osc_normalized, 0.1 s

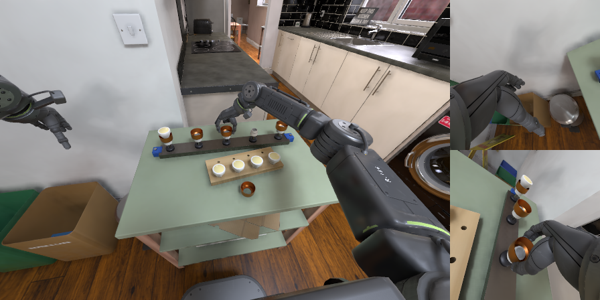R 648 -96 95, 0 0 -100, 42 91 0, 46, tips 13 10 104, 20 68 105, 5 68 105, -9 36 47, -18 35 43. L 527 381 222, 0 0 -100, -88 -48 0, 81, tips 13 10 103, 18 -89 104, 3 -90 105, -11 -90 102, -24 -88 86. Base. Head -9 44. Camera 135 -11 491, 70 -11 -70, -15 -99 0

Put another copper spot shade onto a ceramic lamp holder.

[0.000, 0.000, 0.005, 0.000, 0.000, 0.000, -0.18, 0.000, 0.000, 0.000, 0.000, 0.000, 0.000, 0.000, 0.000, 0.000, 0.000, 0.000, 0.000, 0.000, 0.000, 0.000, 0.000, 0.000, 0.000, 0.000, 0.000, 0.000, -1.00, 0.000, 0.000, 0.000, 0.000, 0.000, 0.000, 0.000, 0.000, 0.000, 0.000, 0.000, 0.000, 0.000, 0.000, 0.000, 0.000, 0.000, 0.000, 0.000, 0.000]
